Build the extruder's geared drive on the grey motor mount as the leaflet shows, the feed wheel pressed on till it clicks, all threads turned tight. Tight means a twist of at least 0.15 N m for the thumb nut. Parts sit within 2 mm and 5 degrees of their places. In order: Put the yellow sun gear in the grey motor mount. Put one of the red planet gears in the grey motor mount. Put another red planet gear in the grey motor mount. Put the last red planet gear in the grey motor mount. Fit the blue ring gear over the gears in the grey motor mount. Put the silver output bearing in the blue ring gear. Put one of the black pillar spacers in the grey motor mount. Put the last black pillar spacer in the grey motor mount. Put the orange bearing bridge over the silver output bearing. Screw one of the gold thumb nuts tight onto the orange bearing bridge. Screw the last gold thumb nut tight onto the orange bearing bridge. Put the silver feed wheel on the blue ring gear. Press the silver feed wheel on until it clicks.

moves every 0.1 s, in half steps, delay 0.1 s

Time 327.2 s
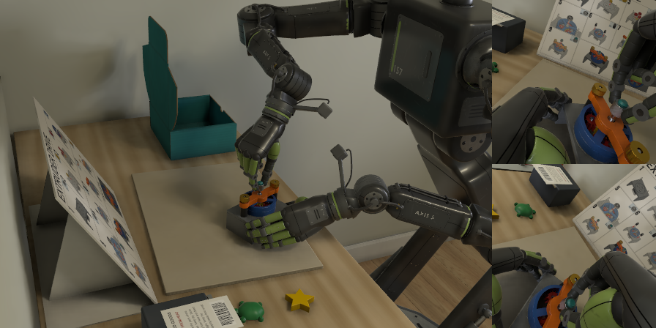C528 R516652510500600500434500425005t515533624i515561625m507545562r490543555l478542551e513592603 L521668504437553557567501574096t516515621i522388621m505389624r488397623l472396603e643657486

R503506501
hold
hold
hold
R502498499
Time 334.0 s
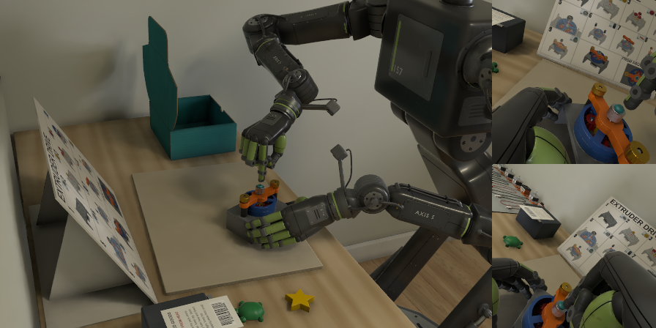C528 R517648512486594469439467428000t521544581i518547624m506543575r490540566l478539560e517602619 L521668504437553557567501574096t516515621i522388621m505389624r488397623l472396603e643657486

R495502492 Lt497489502m501513502r500503501
R499504498
R503506501
R501506502
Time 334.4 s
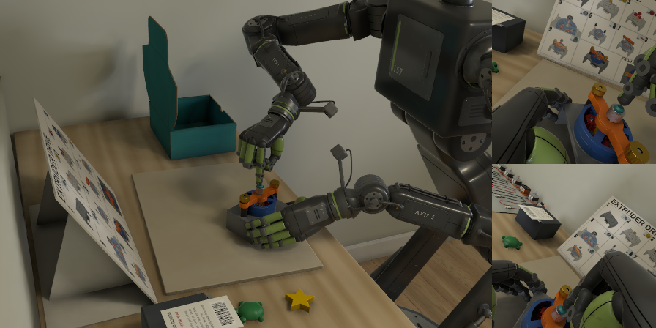C528 R516649510486594469439467428000t521544581i518548624m506543575r490540566l478539560e517603617 L521668504437553557567501574096t516515621i522388621m505389624r487397623l472396603e643657486

R500506500
R500506500
R503510501
R503512501i499501500e501502497
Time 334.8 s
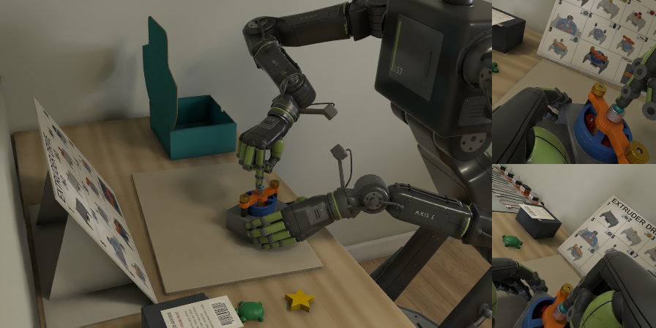C528 R516650510486594468439467428000t521544581i518547624m506543575r490540566l478539560e517603617 L521668504437553557567501574096t516515621i522388621m505389624r487397623l472396603e643657486

R501516502
R501518502
R501522502i499502501
R504526502
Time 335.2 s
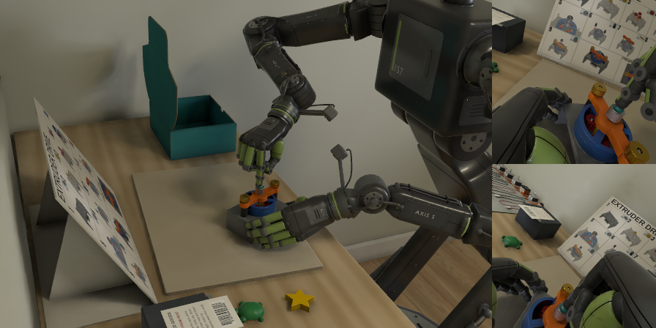C528 R516650510486593467439466428000t521544580i517546624m506543575r490540566l478539560e517603617 L521668504437553557567501574096t516515621i522388621m505389624r487397623l472396603e643657486

R504528502i499503501 Lt498489502i496514504r501502500
R502530503
R501532502
hold
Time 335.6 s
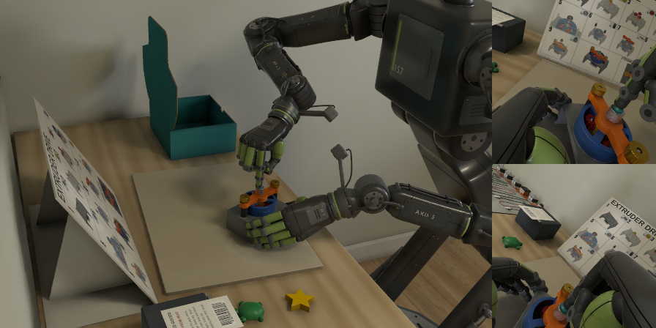C528 R516650510485593467440465429000t521544581i517547624m506543575r490540566l478539560e518604617 L521668504437553557567501574096t515515621i522388620m505389624r487397622l472396603e643657486

Ri499503501
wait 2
R502522503
R502510503i499504501
R500498500
R500484500
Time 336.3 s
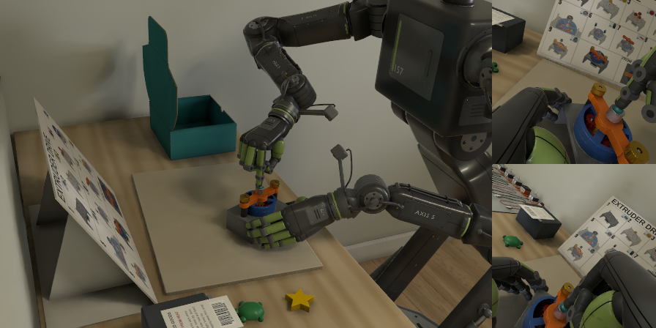C528 R516650510486594468439467428000t521544581i517548625m506543575r490540566l478539560e517603617 L521668504437553557567501574096t516515621i522388621m505389624r487397622l472396603e643657486

R503464501e492472498
R504450502i499502501
R504466502i500501500
R504488502
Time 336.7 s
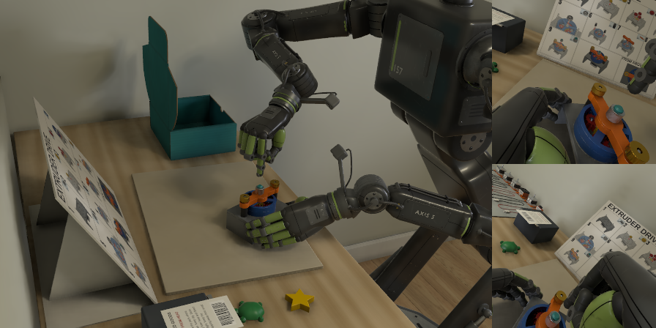C528 R517643511486594468439467428000t521544581i517549625m506543575r490540566l478539560e516599617 L521668504437553557567501574096t515515621i522388621m505389624r488397622l472396603e643657486

Ri500499500
Ri500498500
hold
Ri500499500 Lt499489502m500513502r501503501
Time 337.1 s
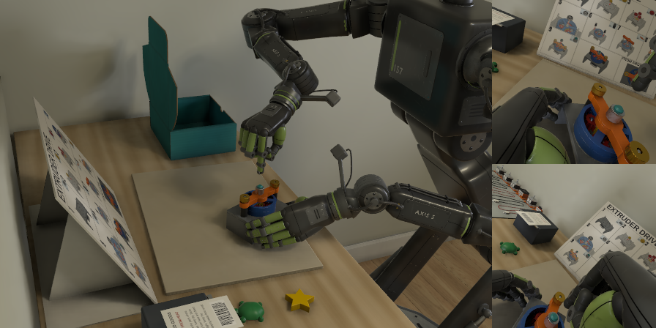C528 R517643511486594469439467428000t521544581i517548624m506543575r490540566l478539560e516598617 L521668504437553557567501574096t515515621i522388621m505389624r488397622l472396603e643657486

R500498500
hold
R500498500
hold
hold
